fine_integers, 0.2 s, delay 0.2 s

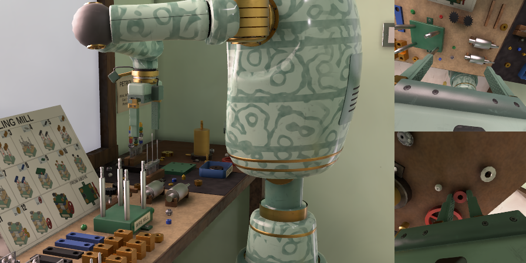R 299 -553 20, -1 0 -100, -64 -77 1, 27. L 346 118 220, 1 1 -100, 2 -100 -1, 110. Base. Camera -319 1424 491, 36 -91 -19, -93 -37 1
29851,-55269,1952,29456,-10732,-111,2688,34578,11767,22027,-31332,-270,-111,11000,0,0,0

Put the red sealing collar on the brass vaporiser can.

31264,-54426,8402,29466,-10727,-122,2078,34573,11785,22037,-31334,-270,-115,11000,3,12,0
